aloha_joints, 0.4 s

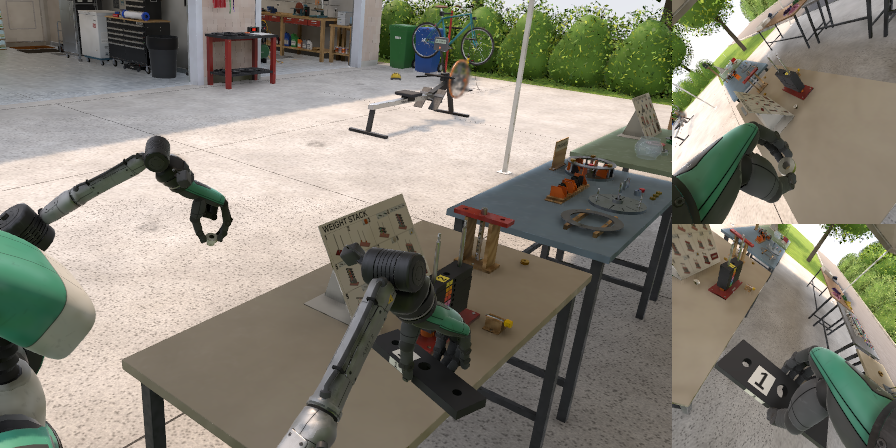R joints 127 49 -80 73 87 -87 20, 615 -289 381, 0 3 -100, 100 9 1, 50, tips 15 15 125, 21 80 125, 4 79 126, -12 78 122, -28 88 110. L joints 140 67 -93 94 90 -88 27, 538 342 363, 0 0 -100, -100 0 0, 20, tips 15 -30 124, 24 -64 125, 6 -66 125, -10 -43 56, -22 -42 51. Torso joints 185. Base. Camera 60 -854 907, 52 77 -37, 84 -54 5
[2.438, 1.166, -1.630, 1.633, 1.577, -1.527, 0.466, 0.21, 0.015, -0.030, 0.124, 0.024, -0.064, 0.125, 0.006, -0.066, 0.125, -0.010, -0.043, 0.056, -0.022, -0.042, 0.051, 2.216, 0.861, -1.393, 1.277, 1.514, -1.523, 0.347, 0.52, 0.015, 0.015, 0.125, 0.021, 0.080, 0.125, 0.004, 0.079, 0.126, -0.012, 0.078, 0.122, -0.028, 0.088, 0.110, 0.185, 0.000, 0.000, 0.000]

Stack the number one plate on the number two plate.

[2.439, 1.166, -1.630, 1.637, 1.576, -1.528, 0.469, 0.06, 0.016, -0.040, 0.121, 0.023, -0.060, 0.124, 0.006, -0.059, 0.123, -0.010, -0.043, 0.056, -0.021, -0.041, 0.052, 2.221, 0.859, -1.391, 1.272, 1.515, -1.528, 0.344, 0.37, 0.018, 0.054, 0.112, 0.020, 0.059, 0.121, 0.005, 0.066, 0.122, -0.012, 0.072, 0.121, -0.028, 0.089, 0.110, 0.186, 0.016, -0.050, 0.075]
